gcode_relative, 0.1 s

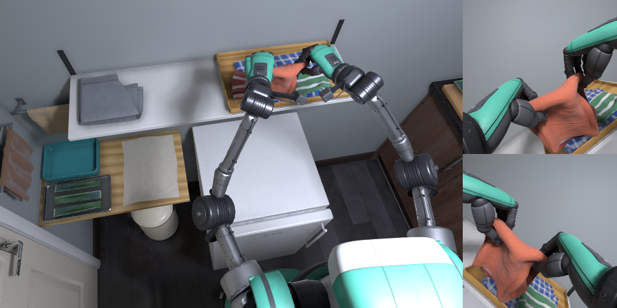R 629 -25 662, 52 29 -81, 79 21 58, 2, tips 15 37 125, 22 55 127, 3 54 126, -12 47 122, -28 48 109. L 629 77 663, 53 -26 -81, -80 16 -58, 3, tips 14 -31 125, 19 -50 125, 4 -49 127, -12 -47 122, -28 -59 109. Base. Camera 18 328 1360, 45 -12 -88, -19 -98 4

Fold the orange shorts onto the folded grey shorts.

T1 G91 G1 X0.0 Y0.0 Z0.0 A0.0 B0.0 C0.0 S0.0
T2 G91 G1 X0.0 Y0.0 Z0.0 A0.0 B0.0 C0.0 S0.0
M100 (base) 0.0 3.0 0.0
